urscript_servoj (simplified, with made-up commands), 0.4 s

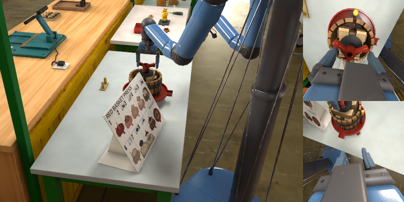R joints 19 -7 122 34 -105 -67, 421 -207 1038, 27 47 -84, 87 -50 0, 51. L joints -22 22 81 0 -103 -39, 532 30 983, 0 0 -100, -87 -48 0, 94. Torso joints 828. Base. Camera -481 1304 1761, 52 -67 -53, -78 -62 3
right: servoj([0.3318, -0.1249, 2.1252, 0.5855, -1.8279, -1.1776])
right: rq_move(117)
left: servoj([-0.3893, 0.3891, 1.4098, 0.0022, -1.8023, -0.6754])
left: rq_move(0)
set_torso([0.828])
set_base([0.000, 0.000, 0.0000])

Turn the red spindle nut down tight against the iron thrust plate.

left: servoj([-0.3874, 0.3832, 1.4178, 0.0020, -1.8044, -0.9265])
